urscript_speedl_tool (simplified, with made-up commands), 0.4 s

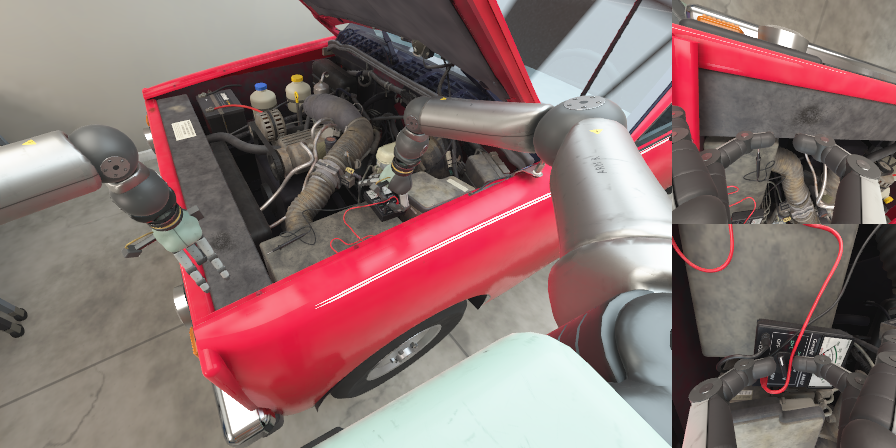R 158 603 625, -11 99 12, -62 -16 76, 16, tips 0 -18 129, 23 102 129, 0 16 131, -23 103 129. L -318 518 390, -6 96 26, -60 -24 76, 18, tips 0 19 129, 23 -103 129, 0 -17 131, -23 -103 129. Base. Head -25 48. Camera 1646, 0 74 67, 100 0 0

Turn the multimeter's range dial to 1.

right: speedl(in_tool([-0.001, -0.001, 0.009, 0.00, 0.00, 0.00]), a=5)
right: rq_move(223)
right: set_thumb([0.000, 0.000, 0.000])
right: set_index([0.000, 0.000, 0.000])
right: set_middle([0.000, 0.000, 0.000])
right: set_ring([0.000, 0.000, 0.000])
left: speedl(in_tool([0.000, 0.000, 0.000, 0.00, 0.00, 0.00]), a=5)
left: rq_move(219)
left: set_thumb([0.000, 0.000, 0.000])
left: set_index([0.000, 0.000, 0.000])
left: set_middle([0.000, 0.000, 0.000])
left: set_ring([0.000, 0.000, 0.000])
set_base([0.000, 0.000, 0.000])
set_head([0.00, 0.00])
